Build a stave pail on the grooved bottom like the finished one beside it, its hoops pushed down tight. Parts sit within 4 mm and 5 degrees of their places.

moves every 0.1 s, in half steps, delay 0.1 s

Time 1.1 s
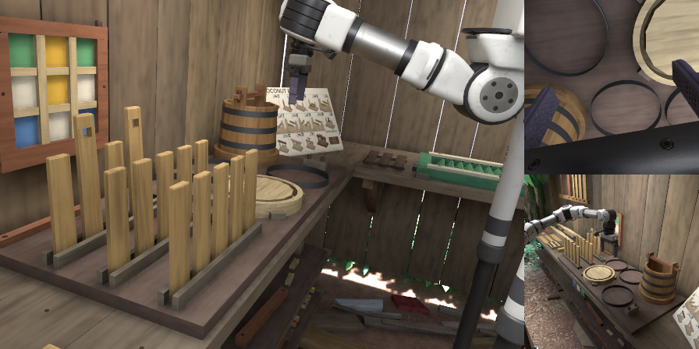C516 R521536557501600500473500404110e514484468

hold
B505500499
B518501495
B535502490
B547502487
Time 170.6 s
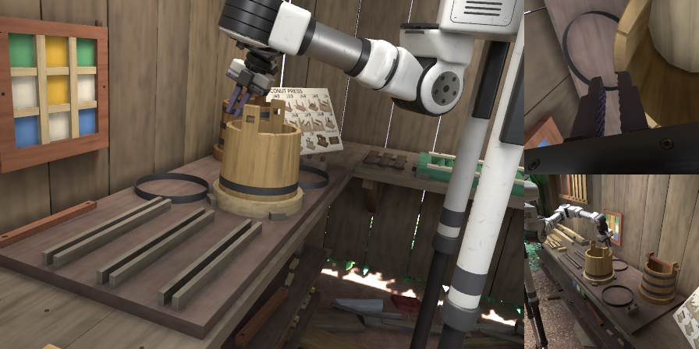C516 R478543531467594505591533475014e487486440

R483490508476444461500e488504577
R479498508478444460500e489516569
R479504508482444456500e496502562
R479510508488446457500e497508546
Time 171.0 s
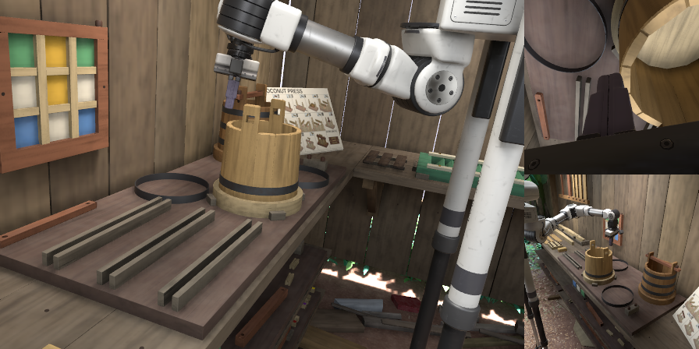C516 R474542532499598482599503510000e485487455

R483518504492448459500e497514534
R490528501496454463500e496518520
R494528499499466474500e495518506
R500520500500480484500
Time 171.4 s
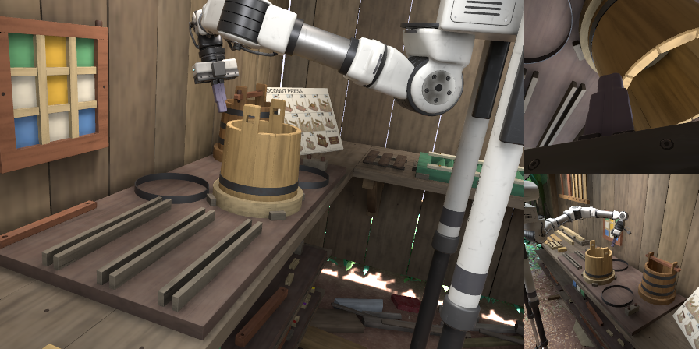C516 R471546533533593482587477544000e484490460

hold
R500504500500498498500
hold
hold
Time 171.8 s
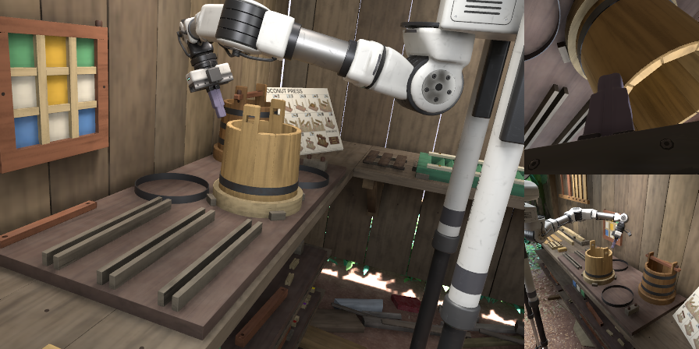C516 R471548533539591484583473550000e484492460

hold
R500520500
R500542500
R498564500
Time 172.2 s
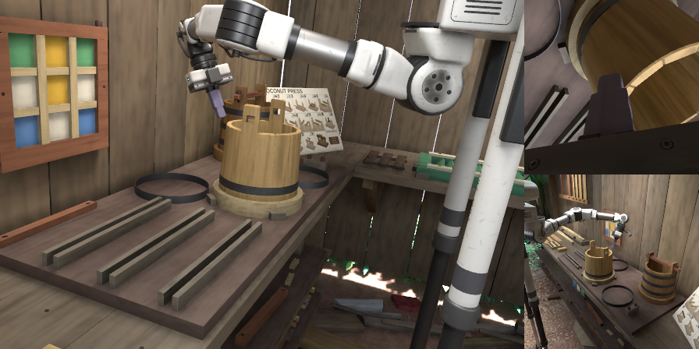C516 R471551533539591484583473550000e484494460

R498576502
R498582502
R498584502
R498582502
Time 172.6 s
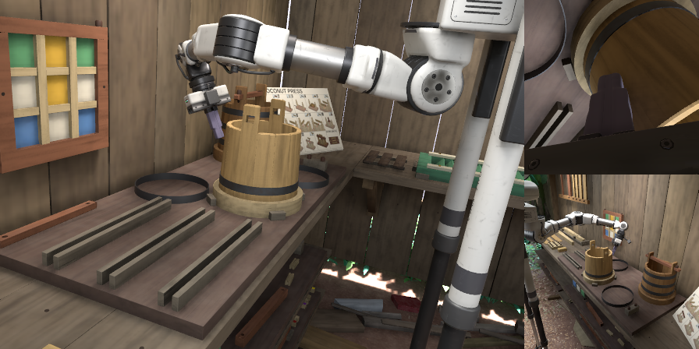C516 R471567533539591484583473549000e483502461

R498578502
R498564500
R500548500
R504530498
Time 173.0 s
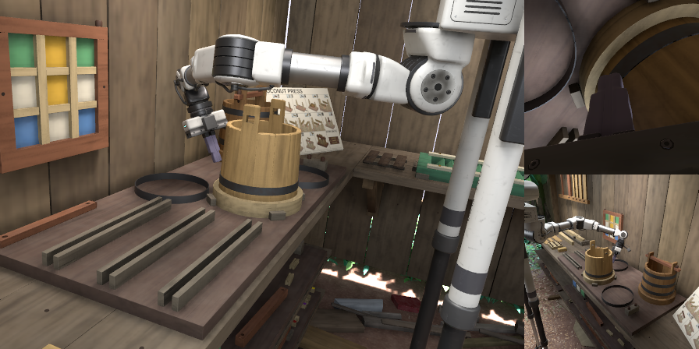C516 R471582533539591484583473549000e482510462

R506516497
R508506497
R508504497
R506502497
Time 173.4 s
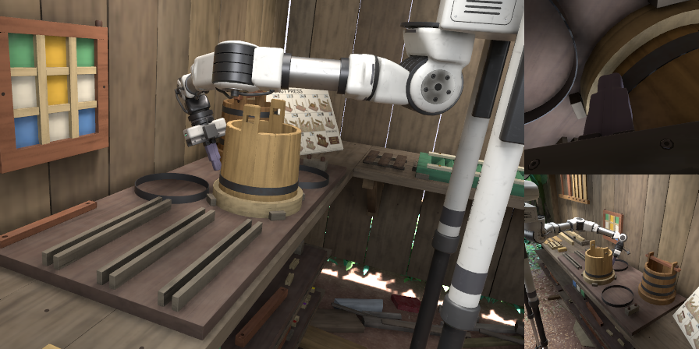C516 R472585533539591484583473549000e482511461

hold
hold
R500504498500500500500
R500506500
hold
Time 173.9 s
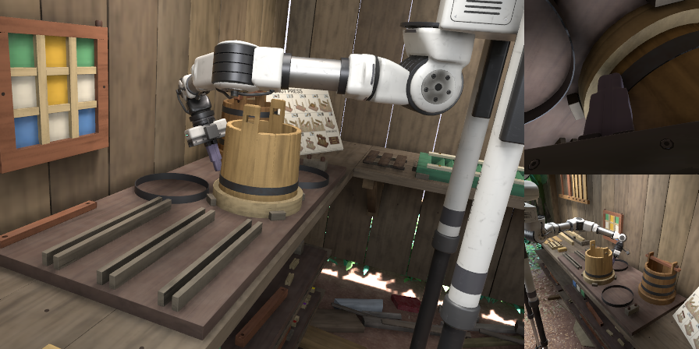C516 R472585533539591485583473550000e482511461

hold
hold
R502502498
R498500500500500500519
R485494505
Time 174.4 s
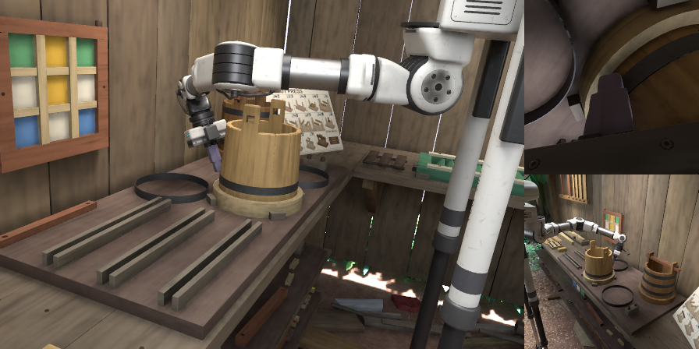C516 R472586533539591484583473549000e482511461

R472484515
R476472534502504504500
R489462551503508508500
R501450572505512513500
